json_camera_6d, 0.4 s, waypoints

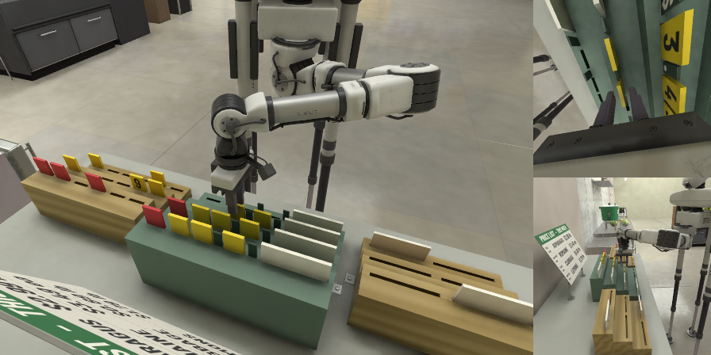R -69 60 712, -1 77 64, -36 59 -72, 25. Base. Camera 623, 1 -77 -64
{"arm": {"position": [-0.069, 0.060, 0.712], "rotation": [0.934, 0.236, -0.268, -0.357, 0.594, -0.720], "gripper": 0.025}, "base": [0.000, 0.000, 0.000]}

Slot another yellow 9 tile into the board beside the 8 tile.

{"arm": {"position": [-0.092, 0.025, 0.694], "rotation": [0.882, 0.310, -0.356, -0.472, 0.559, -0.682], "gripper": 0.025}, "base": [0.000, 0.000, 0.000]}
